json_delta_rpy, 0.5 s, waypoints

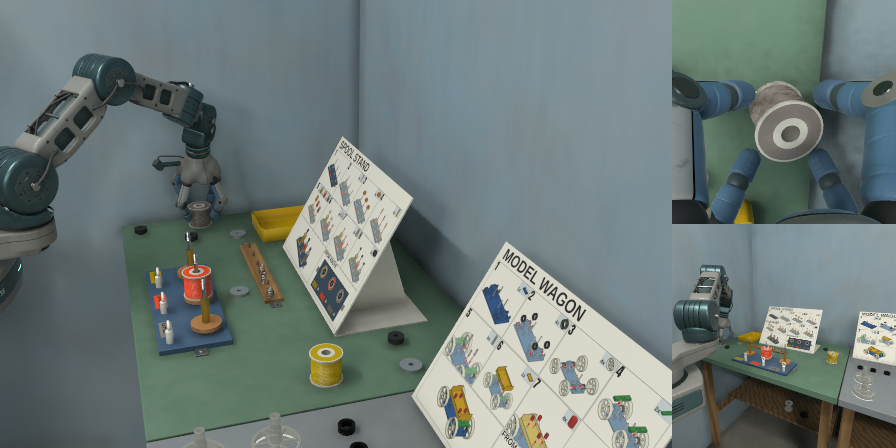R 506 472 852, -7 24 -97, 55 82 17, 71, tips 0 -45 157, 45 0 157, 0 45 157, -45 0 157. Base. Camera 698 -1315 1544, 8 92 -39, 100 -9 0

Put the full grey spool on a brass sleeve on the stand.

{"arm": {"position": {"x": 0.0, "y": 0.0, "z": -6.0}, "rotation": {"roll": 0.1, "pitch": -0.1, "yaw": -0.1}, "grip": 0.29, "thumb": {"thumb_x": 0.0, "thumb_y": 12.7, "thumb_z": 0.0}, "index": {"index_x": -12.5, "index_y": 0.0, "index_z": 0.0}, "middle": {"middle_x": 0.0, "middle_y": -12.5, "middle_z": 0.0}, "ring": {"ring_x": 11.4, "ring_y": 0.0, "ring_z": 0.0}}}
